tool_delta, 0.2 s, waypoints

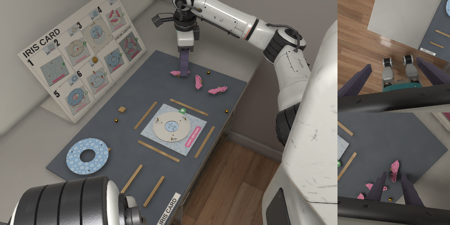R 36 677 757, -1 100 0, -3 0 100, 42. L -65 448 60, 0 100 0, 1 0 100, 128. Base. Camera 718, -2 77 63, 100 2 0

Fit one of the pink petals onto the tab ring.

R500500510500500500485 L500500500 B500500500
